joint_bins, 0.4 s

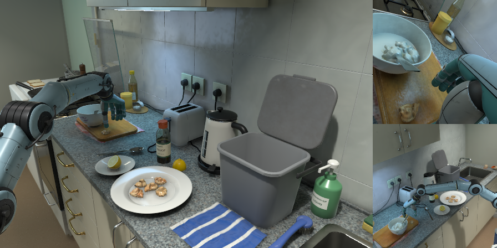R joints -79 42 2 50 4 48 -2, 397 914 87, -5 2 -100, 18 98 1, 76, tips 18 9 148, 25 102 149, 5 103 149, -15 103 145, -33 106 130. Camera 751 -385 599, 1 93 -38, 100 -1 0

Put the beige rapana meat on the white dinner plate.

128 128 128 128 128 128 128 170 128 128 128 128 128 128 128 128 128 128 128 128 128 128 128
